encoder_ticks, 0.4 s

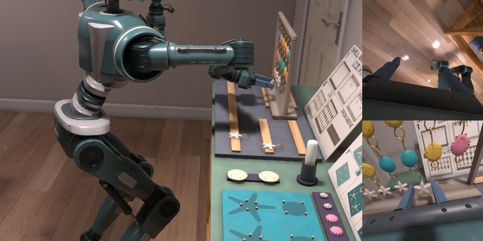R joints 94 29 -118 109 15 -99 -59, 576 -193 100, 87 -44 -23, -46 -89 -2, 43. L joints -4 108 5 111 106 -84 22, 362 431 130, 0 0 -100, 0 -100 0, 110. Torso joints 277. Base. Camera -469 -1621 722, 39 82 -41, 91 -42 2
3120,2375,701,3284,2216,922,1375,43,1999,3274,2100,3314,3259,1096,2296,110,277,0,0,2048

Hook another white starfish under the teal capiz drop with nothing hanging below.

3105,2334,679,3207,2163,935,1384,35,1999,3273,2099,3313,3260,1096,2295,110,276,0,0,2048
